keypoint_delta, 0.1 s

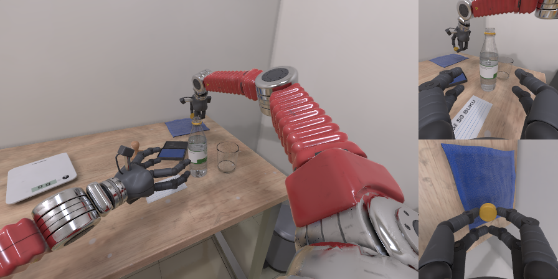R -66 310 827, -18 82 54, -26 -57 78, 26, tips 18 -21 147, 18 21 147, -18 6 143, -18 -6 143. L -108 279 382, 54 13 83, 84 0 -54, 94, tips 18 55 146, 18 -55 147, -18 -55 147, -18 56 147. Camera 403, 0 48 88, 100 0 0

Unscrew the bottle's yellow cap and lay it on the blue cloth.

R499541523492487519501503493t500512496i501482494m500496498r500504498 L496495495504501497497501502t500500500i500500500m500500500r500500500
